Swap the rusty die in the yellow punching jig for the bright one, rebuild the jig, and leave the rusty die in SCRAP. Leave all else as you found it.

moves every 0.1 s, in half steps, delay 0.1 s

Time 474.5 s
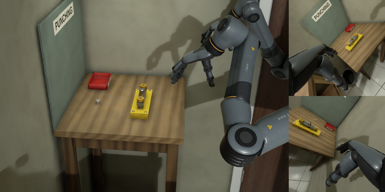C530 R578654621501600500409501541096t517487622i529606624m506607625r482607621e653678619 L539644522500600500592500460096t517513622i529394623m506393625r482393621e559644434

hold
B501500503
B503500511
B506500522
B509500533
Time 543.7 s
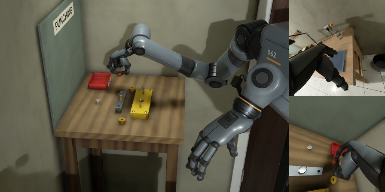C530 R468681615501600499420501561007t517529607i525560609m506545563r486542557e568671589 L539644419500600500589500545096t517513622i529394623m506393625r482393621e627634378

R418502580503548501500e409454494
R420504579503546501500e410446492
R434516566503544501500e421448486
R452530551503542503500
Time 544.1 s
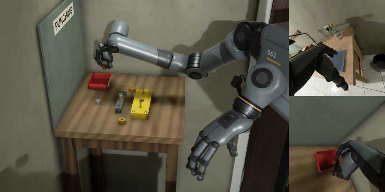C530 R452683631501600499446502584007t517529607i525560609m506545563r486542557e548660587 L539644419500600500589500545096t517513622i529394623m506393625r482393621e627634378

R473538531503540503500
R488538513503538501500
R497524503503524501500
hold
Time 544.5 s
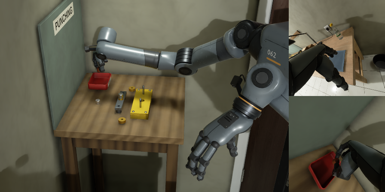C530 R448690635500600499470501595007t517529607i525560609m506545563r486542557e540655583 L539644419501600500589500545096t517513622i529394623m506393625r482393621e627634378

hold
hold
hold
hold
R502518499
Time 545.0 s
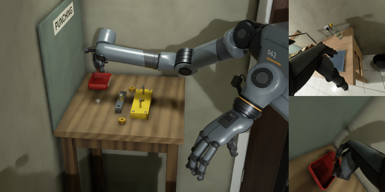C530 R448690635500600500470500595007t517529607i525560609m506545563r486542557e541655583 L539644419501600500589500545096t517513622i529394623m506393625r482393621e627634378

R506536498
R504548499
R502550499
R500544500
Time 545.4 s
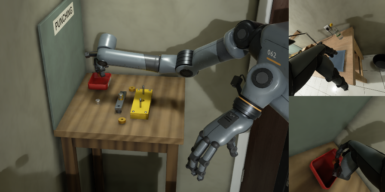C530 R449698635500600500470500595007t517529607i525560609m506545563r486542557e542658581 L539644419500600500589500545096t517513622i529394623m506393625r482393621e627634378

R500532500
R500514500
hold
hold
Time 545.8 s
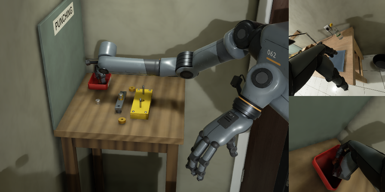C530 R449704635500600500470500595007t517529607i525560609m506545563r486542557e542658581 L539644419501600500589500545096t517513622i529394623m506393625r482393621e627634378

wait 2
R500500500t501503499i500497499
Rt499500500i500499500
Rt500499500i500501500
Rt500498500i500502500
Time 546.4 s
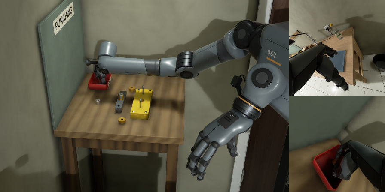C530 R449704635500600500470500595007t516529608i525560609m506545563r486542557e542658581 L539644419501600500589500545096t517513622i529394623m506393625r482393621e627634378

Rt500497499i500502499
Rt500497500i500503500
Rt501494500i501508500m500499504r500499504
Rt501496500m500500506r500499505
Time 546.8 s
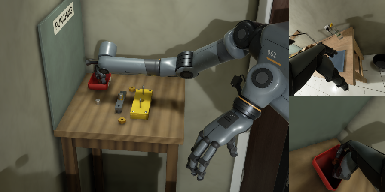C530 R449704635500600500470500595013t516525607i525564609m506545564r487542557e542658581 L539644419501600500589500545096t517513622i529394623m506393625r482393621e627634378

Rm500500506r500499505
Rm500500506r500499505
Rm500499505r500499505
Rm500499504
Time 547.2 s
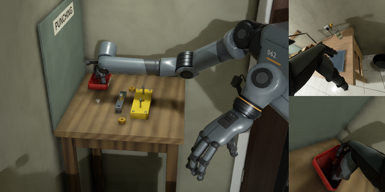C530 R449704635500600500470500595019t517522607i526570609m506544572r487540564e542658581 L539644419501600500589500545096t517513622i529394623m506393625r482393621e627634378

R502488499
R502468499m500500501r500500501
R499444498500494500500
R501426497500484500500
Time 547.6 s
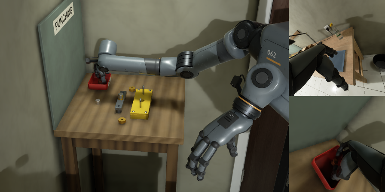C530 R449699635500600500469500595018t517522607i526570609m506544575r487540566e542658582 L539644419501600500589500545096t517513622i529394623m506393625r482393621e627634378

R503424478500472500500
R502432446499458498500
R502456416499448498500
R502480399500444500500e537532504
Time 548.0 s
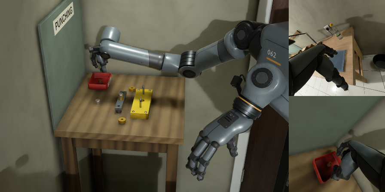C530 R449684627500600500446500584018t517522607i526570609m506544575r487540567e548661584 L539644419501600500589500545096t517513622i529394623m506393625r482393621e627634378

R504498390499442498500e539530501
R505504388499440498500
R504508392497440499500
R502516399497442499500
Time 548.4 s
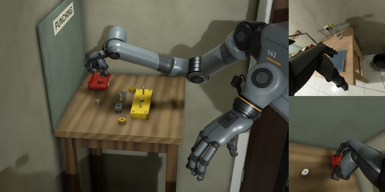C530 R450683604500600501415499553018t517522607i526570609m506544575r487540567e555667584 L539644419501600500589500545096t517513622i529394623m506393625r482393621e627634378

R502528423498444501500
R500544453498448501500
R501542478499460498500
R500524494
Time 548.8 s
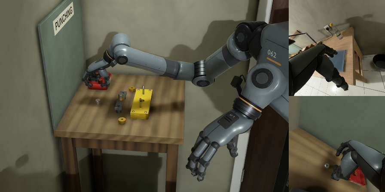C530 R450690590500600501401500516018t517522607i526570609m506544575r487540567e559669585 L539644419501600500589500545096t517513622i529394623m506393625r482393621e627634378

R500506500498496501500
hold
hold
Rt500500502i500501502m500500501
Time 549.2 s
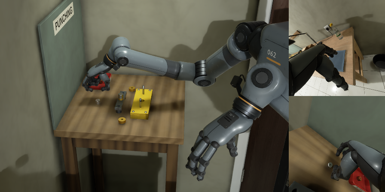C530 R450691590500600500401500511018t517522607i526570609m506544575r487540567e559669585 L539644419501600500589500545096t517513622i529394623m506393625r482393621e627634378

Rt500495508i501509509m500501511
Rt499483515i502522515m500515534
Rt500473513i502528511m500537545
Rt500472505i502521504m500557534
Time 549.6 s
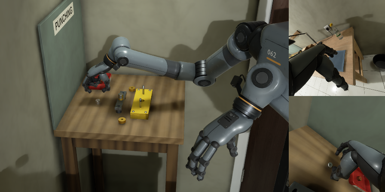C530 R450691590500600500401500511042t516511620i527588623m506550601r487540567e559669585 L539644419501600500589500545096t517513622i529394623m506393625r482393621e627634378

Rt501483500i501510500m500548514
Rt500492499i501506499m500528502
hold
Rt500499500
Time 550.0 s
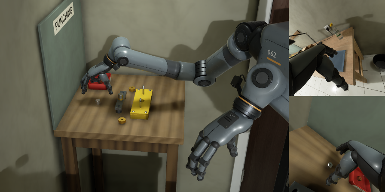C530 R450691590500600500401500511096t517488622i529605624m506606625r487540567e559669585 L539644419501600500589500545096t517513622i529394623m506393625r482393621e627634378

Rt500501500i500499500m500500499
R500504500t500506502i499494502m500493500
R499510498t500511502i499489501m500488500
R499516498t500513501i499486501m500488500
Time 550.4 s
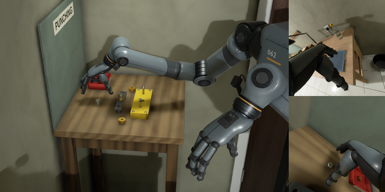C530 R450692589500600500401500511095t517491623i529602625m506603625r487540567e559669585 L539644419501600500589500545096t517513622i529394623m506393625r482393621e627634378

R500516500t500510500i499490499m500488500
R500516500i499491499m500488500
R500514500i499489500m500488500
R500514500t500503498i499487500m500488500
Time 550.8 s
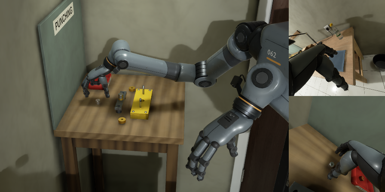C530 R450695589500600500401500511066t517504625i527587624m506586625r487540567e560670584 L539644419501600500589500545096t517513622i529394623m506393625r482393621e627634378

R500514500t500509499i499488500m500488500
R500516500t500512500i499489500m500488500
R500516500t500512500i500495500m500495500
R500514500t500511500i500496500m500496500
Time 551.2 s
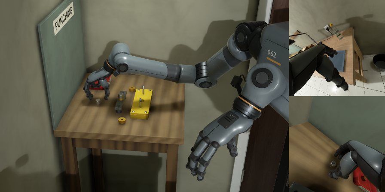C530 R449698589500600500401500511045t517511623i526573625m506573625r487540567e560671584 L539644419501600500589500545096t517513622i529394623m506393625r482393621e627634378

R502514499t500503500i500499500
R502510499t501514497i499490498m500491497r500500499
R500504500t500502500i500499500m500499500r500501500
Rt500501500i500501500m500501500r500500501
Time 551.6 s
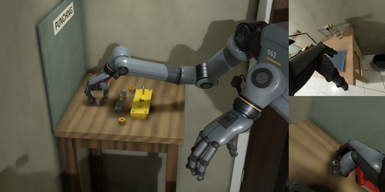C530 R450701589500600500401500511023t518525622i525565624m506565623r487540566e561671583 L539644419501600500589500545096t517513622i529394623m506393625r482393621e627634378

Rt499498501i500505501m500504501r500500501
Rt499499500i500500501m500500501
Rt500504500i500496500m500496500
Ri499494500m500495500
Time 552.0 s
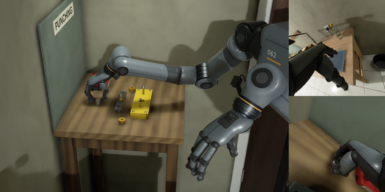C530 R450701589500600500401500511029t517523623i525569625m506568625r487540567e561671583 L539644419501600500589500545096t517513622i529394623m506393625r482393621e627634378

Rt500504501i499494500m500495500
Rt500503501i499495500m500495500
Rt500504500i499494500m500495500
Rt500506500i499494500m500495500
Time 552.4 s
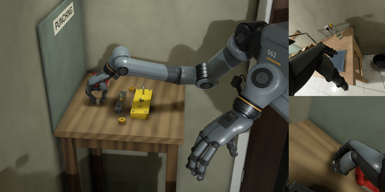C530 R450701589500600500401500511017t517528624i525561625m506562625r487540567e561671583 L539644419501600500589500545096t517513622i529394623m506393625r482393621e627634378

Rt500501500i500498500m500497500
Rt500506498i500497498m500498498r500500499
Rt501513496i500495497m500496497r500500497
Rt502518495i499492497m500494497
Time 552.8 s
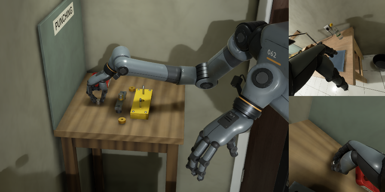C530 R450701589500600500401500511014t517529624i525559625m506559625r487540567e561671583 L539644419500600500589500545096t517513622i529394623m506393625r482393621e627634378

Rm500493497r500500497
Rr500500497
Ri499491497r500500497
Rr500500497
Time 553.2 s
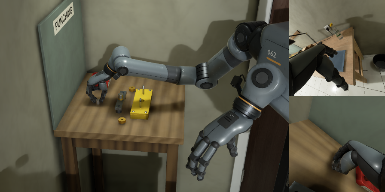C530 R450701589500600500401500511011t517531624i525559625m506559624r487540562e561671583 L539644419501600500589500545096t517513622i529394623m506393625r482393621e627634378

hold
R500484500t501515495r500500497
R500464500
R500440500
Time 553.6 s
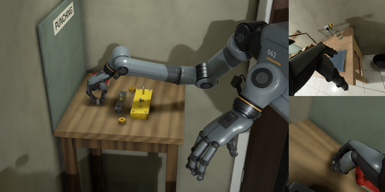C530 R450700589500600500401500511011t517531624i525559625m506559624r487540560e561671584 L539644419501600500589500545096t517513622i529394623m506393625r482393621e627634378

R502424499m500492497r500501499
R522420496
R553428494
R580454493r500501499
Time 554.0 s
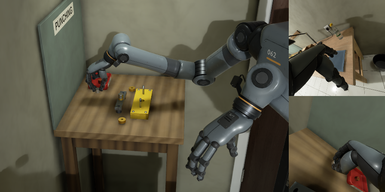C530 R453683589499600500401499511011t517531623i525559625m506559625r487541558e561669587 L539644419501600500589500545096t517513622i529394623m506393625r482393621e627634378

R598480490
R607496490
R609502489
R606506488
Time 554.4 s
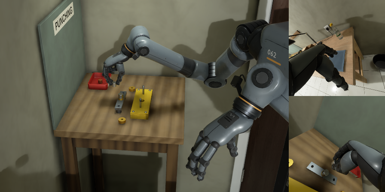C530 R474679586499600501401499511011t517531623i525558625m506559625r487542557e579675588 L539644419501600500589500545096t517513622i529394623m506393625r482393621e627634378

R602508489
R584520491
R562538495
R535546496
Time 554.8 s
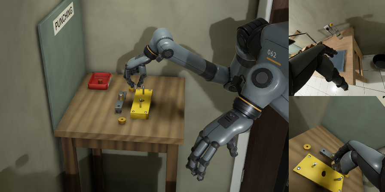C530 R494682584499600501401499511011t517531623i525558625m506559625r487542557e598678585 L540644419501600500589500545096t517513622i529394623m506393625r482393621e627634378

R515542499
R504530499
R500518500497500499500
R500510500
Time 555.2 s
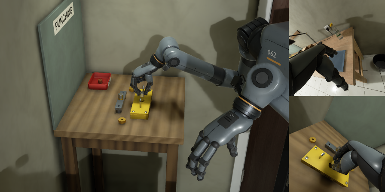C530 R497690584500600501401500511011t517531623i525558625m506559625r487542557e602678583 L539644419501600500589500545096t517513622i529394623m506393625r482393621e627634378

R500506500
R500506500
hold
R500502500
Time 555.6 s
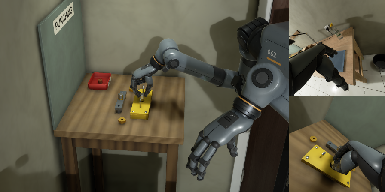C530 R497691584500600500401500511011t517531623i525558625m506559625r487542557e603678583 L539644419500600500589500545096t517513622i529394623m506393625r482393621e627634378

hold
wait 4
R501502502
R501510502
R502516499
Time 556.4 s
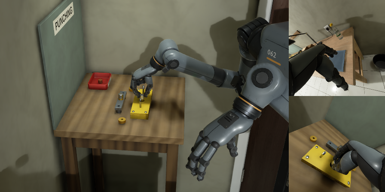C530 R497692584500600500401500511011t517531623i525558625m506559625r487542557e603679583 L539644419501600500589500545096t517513622i529394623m506393625r482393621e627634378

R502516499
R500510500
R500508500
R500510500
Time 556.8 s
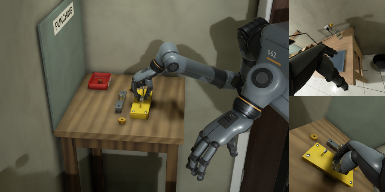C530 R497695584500600500401500511011t517531623i525558625m506559625r487542557e604679582 L539644419501600500589500545096t517513622i529394623m506393625r482393621e627634378

hold
hold
Rt502511497i499494498m500494497r500501500
Rt501504499i500498499m500498499r500501500
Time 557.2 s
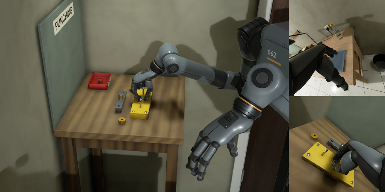C530 R497696584500600500401500511011t517531623i525559625m506559625r487542557e604679582 L539644419500600500589500545096t517513622i529394623m506393625r482393621e627634378

Rt500499500i500501500m500501500r500499500
Rt500499500i500501500m500501500r500499500
Rt500498500i500501500m500502500
Rt500498500i500502500m500502500
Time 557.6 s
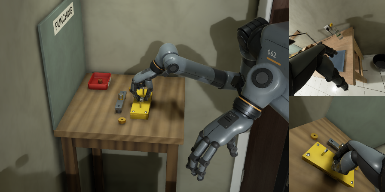C530 R497696584500600500401500511015t517530623i525560625m506561625r487542557e604679582 L539644419501600500589500545096t517513622i529394623m506393625r482393621e627634378

Rt500494500i501507500m500507500r500500502
Rt500487500i501515499m500511500r500499505
Rt500482500i501515500m500513500r500499505
Rt500484499r500499506
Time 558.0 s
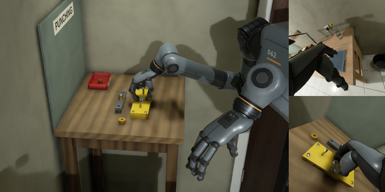C530 R497696584500600500401500511039t517518623i526574624m506572625r487541561e604679582 L539644419501600500589500545096t517513622i529394623m506393625r482393621e627634378

Rt500489499i500503500m500505500r500499505
Rt500501500m500503500
Rt500506501r500500502
Rt500507501
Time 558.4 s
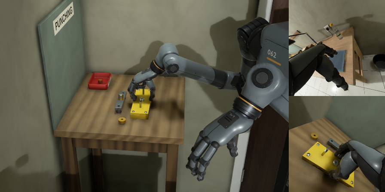C530 R497696584500600500401500511050t517510623i526577625m506577625r487540566e605679582 L539644419500600500589500545096t517513622i529394623m506393625r482393621e627634378

R500498500
R500482500
R500464500t500506499i500497500m500497499
R500456500t500501500i500501500m500499500
